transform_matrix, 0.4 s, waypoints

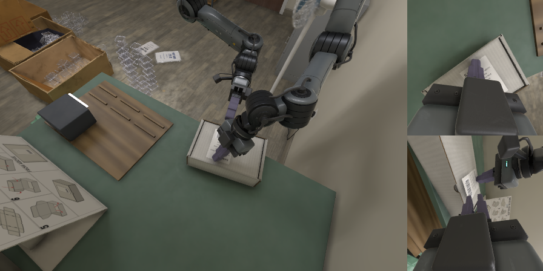R 374 -27 954, 93 -20 -31, 30 -7 95, 13. L 518 -55 930, 23 -35 -91, -84 -54 0, 0. Base. Camera 770 -116 1457, -52 2 -85, -10 99 8
right matrix: 0.208 0.304 0.930 0.374 0.978 -0.066 -0.197 -0.027 0.001 0.950 -0.311 0.954; gripper: 0.013
left matrix: 0.494 -0.839 0.228 0.518 -0.761 -0.544 -0.352 -0.055 0.419 0.001 -0.908 0.930; gripper: 0.000
base: 0.000 0.000 0.000

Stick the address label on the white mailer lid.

right matrix: 0.206 0.302 0.931 0.314 0.979 -0.063 -0.195 -0.058 0.000 0.951 -0.308 0.998; gripper: 0.053
left matrix: 0.496 -0.839 0.224 0.497 -0.762 -0.545 -0.351 -0.050 0.416 0.003 -0.909 0.939
